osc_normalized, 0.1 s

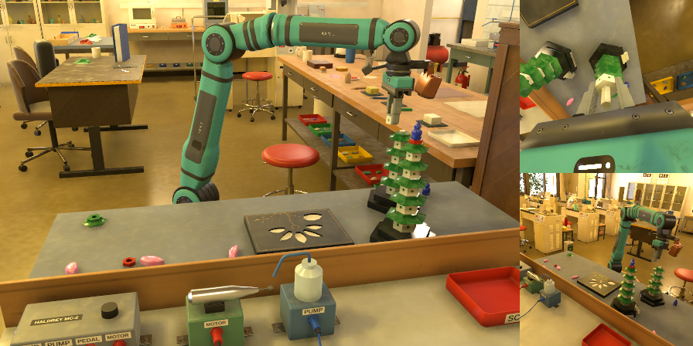R 387 608 277, 0 -1 -100, -100 -4 0, 31. Camera 1660 185 619, -93 3 -37, 4 100 0

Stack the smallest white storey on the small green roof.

[0.000, 0.016, -0.035, 0.000, 0.000, 0.000, 0.62]
